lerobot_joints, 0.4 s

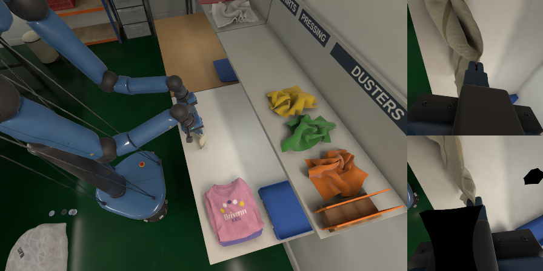R joints -14 10 92 0 -80 -74, 564 -93 163, 36 9 -93, 93 -5 35, 3. L joints -19 13 85 1 -77 108, 569 41 148, 33 -13 -93, 94 -1 34, 2. Torso joints 831. Base. Camera 481 -612 1002, 10 50 -86, 97 -24 -3
{"right_j1.pos": -14.3, "right_j2.pos": 9.9, "right_j3.pos": 91.6, "right_j4.pos": -0.3, "right_j5.pos": -80.0, "right_j6.pos": -73.6, "right_grip.pos": 3, "left_j1.pos": -19.3, "left_j2.pos": 13.1, "left_j3.pos": 84.7, "left_j4.pos": 1.0, "left_j5.pos": -76.7, "left_j6.pos": 107.5, "left_grip.pos": 2, "t1.pos": 830.9, "forward.pos": 0.0, "left.pos": 0.0, "turn_left.pos": 0.0}

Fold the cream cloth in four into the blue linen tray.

{"right_j1.pos": -8.4, "right_j2.pos": 9.9, "right_j3.pos": 88.4, "right_j4.pos": 3.2, "right_j5.pos": -78.8, "right_j6.pos": -79.9, "right_grip.pos": 6, "left_j1.pos": -23.4, "left_j2.pos": 17.3, "left_j3.pos": 73.0, "left_j4.pos": 0.9, "left_j5.pos": -70.8, "left_j6.pos": 111.8, "left_grip.pos": 0, "t1.pos": 830.9, "forward.pos": 0.0, "left.pos": 0.0, "turn_left.pos": 0.0}
